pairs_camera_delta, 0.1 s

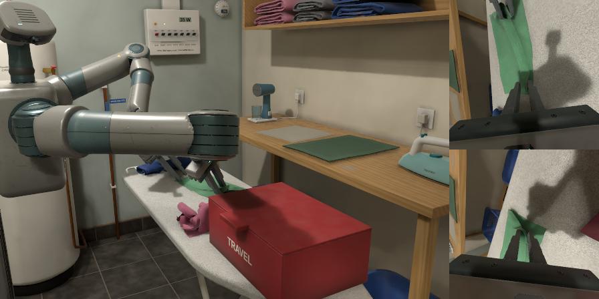R -16 127 1326, 31 65 69, -54 72 -43, 20. L -160 94 1468, 55 73 40, -64 68 -35, 20. Base. Camera 1369, -2 -97 -25

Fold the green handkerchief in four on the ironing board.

R: position x=-1 y=-2 z=-2 rotation rx=-2.5 ry=-0.7 rz=+2.6 grip=+7 | L: position x=-1 y=-2 z=-1 rotation rx=-1.9 ry=-0.3 rz=+3.1 grip=+6 | base forward=+0 left=+0 turn_left=+0.0
